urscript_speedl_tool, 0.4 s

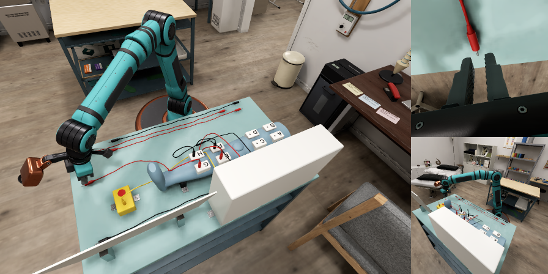R -398 745 364, -22 96 -14, 55 0 -84, 15. Base. Camera 1651, 5 79 61, 100 -7 0

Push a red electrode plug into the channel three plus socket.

speedl(in_tool([0.026, -0.007, 0.051, 0.02, -0.46, 0.02]), a=5)
rq_move(220)
set_base([0.000, 0.000, 0.000])
